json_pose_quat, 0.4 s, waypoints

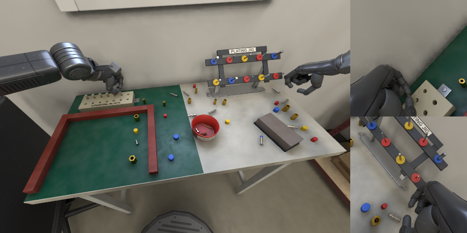R 626 -391 63, -1 0 -100, 83 56 -1, 8, tips 18 31 106, 18 64 108, 6 43 74, -10 40 66, -21 39 59. L 580 301 50, 8 0 -100, -100 1 -8, 0, tips 18 -35 106, 19 -54 108, 7 -45 63, -10 -43 56, -22 -42 51. Base. Camera 160 10 407, 64 9 -76, 12 -99 -2
{"right": {"position": [0.626, -0.391, 0.063], "rotation": [0.002, -0.470, -0.883, 0.002], "gripper": 0.008, "thumb": [0.018, 0.031, 0.106], "index": [0.018, 0.064, 0.108], "middle": [0.006, 0.043, 0.074], "ring": [-0.010, 0.040, 0.066], "little": [-0.021, 0.039, 0.059]}, "left": {"position": [0.580, 0.301, 0.050], "rotation": [0.027, -0.705, 0.709, -0.030], "gripper": 0.000, "thumb": [0.018, -0.035, 0.106], "index": [0.019, -0.054, 0.108], "middle": [0.007, -0.045, 0.063], "ring": [-0.010, -0.043, 0.056], "little": [-0.022, -0.042, 0.051]}, "base": [0.000, 0.000, 0.000]}

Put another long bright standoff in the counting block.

{"right": {"position": [0.626, -0.390, 0.024], "rotation": [-0.001, -0.466, -0.885, 0.000], "thumb": [0.018, 0.030, 0.106], "index": [0.019, 0.063, 0.108], "middle": [0.006, 0.044, 0.074]}, "left": {"position": [0.580, 0.301, 0.051], "thumb": [0.019, -0.041, 0.104], "index": [0.020, -0.048, 0.105], "little": [-0.022, -0.042, 0.052]}}
